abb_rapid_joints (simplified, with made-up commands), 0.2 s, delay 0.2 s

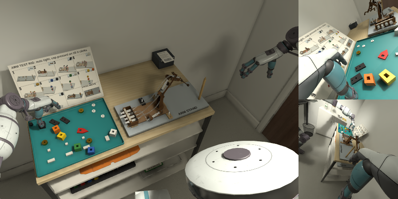R joints -22 127 52 65 149 -82 -83, 805 -450 222, 0 1 -100, 9 100 1, 119, tips 21 -14 152, 30 130 154, 6 130 155. L joints 123 83 -90 79 120 -56 -47, 731 654 62, 7 -5 -100, -83 55 -8, 71, tips 22 4 153, 22 -122 155, 9 -54 93. Torso joints 291. Base. Camera -36 240 1015, 66 -9 -75, -10 -99 4
T_ROB_R: MoveAbsJ [-22.4,127.1,52.3,64.9,148.6,-82.2,-82.8], v10, fine, tool0;
T_ROB_R: g_MoveTo 119.0;
T_ROB_R: Set_thumb [21.3,-13.6,151.9];
T_ROB_R: Set_index [29.9,129.6,153.6];
T_ROB_R: Set_middle [5.8,130.3,154.5];
T_ROB_L: MoveAbsJ [123.1,82.7,-90.1,78.8,119.7,-55.8,-47.5], v10, fine, tool0;
T_ROB_L: g_MoveTo 71.5;
T_ROB_L: Set_thumb [21.7,3.5,153.5];
T_ROB_L: Set_index [21.8,-122.3,154.8];
T_ROB_L: Set_middle [8.9,-54.4,92.8];
Set_torso [290.9];
Set_base [0.0,0.0,0.0];

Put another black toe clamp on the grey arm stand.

T_ROB_R: MoveAbsJ [-22.3,127.1,52.3,64.9,148.6,-82.2,-82.8], v10, fine, tool0;
T_ROB_R: Set_thumb [21.2,-13.5,151.9];
T_ROB_R: Set_index [30.0,129.5,153.6];
T_ROB_R: Set_middle [5.7,130.2,154.5];
T_ROB_L: MoveAbsJ [122.6,82.0,-90.9,80.8,113.7,-55.5,-40.6], v50, fine, tool0;
T_ROB_L: g_MoveTo 49.1;
T_ROB_L: Set_thumb [21.7,-12.2,152.5];
T_ROB_L: Set_index [21.9,-105.7,155.0];
T_ROB_L: Set_middle [8.9,-54.4,92.6];
Set_base [-0.1,0.0,0.0];
